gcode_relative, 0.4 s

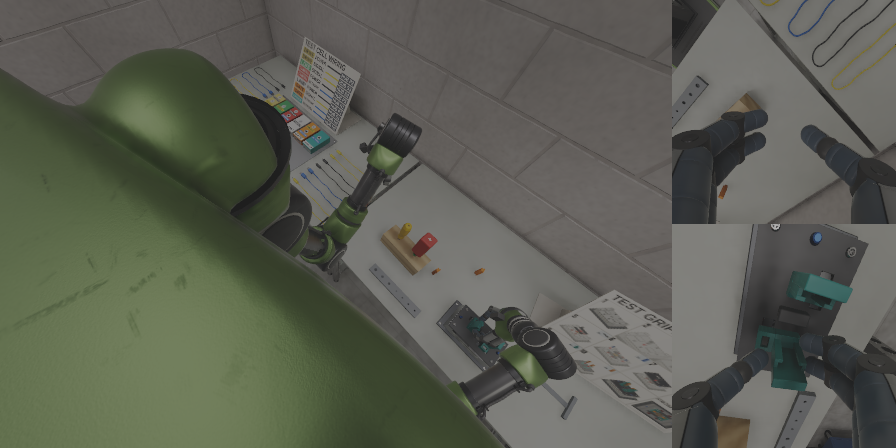R 429 -246 109, -10 4 -99, -94 -35 8, 28, tips 0 -23 145, 12 22 146, -12 24 146. L 492 292 301, 0 0 -100, 77 64 0, 29, tips 0 24 145, 12 -22 146, -12 -23 147. Base. Camera 74 46 888, 29 33 -90, 75 -66 0

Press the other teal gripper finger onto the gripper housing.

T1 G91 G1 X0.0 Y0.0 Z0.0 A0.0 B0.0 C0.0 S19.1
T1 M100 (thumb) 0.0 4.5 0.0
T1 M100 (index) 0.0 -5.7 0.0
T1 M100 (middle) 0.0 2.5 0.1
T2 G91 G1 X0.0 Y0.0 Z0.0 A0.0 B0.0 C0.0 S29.2
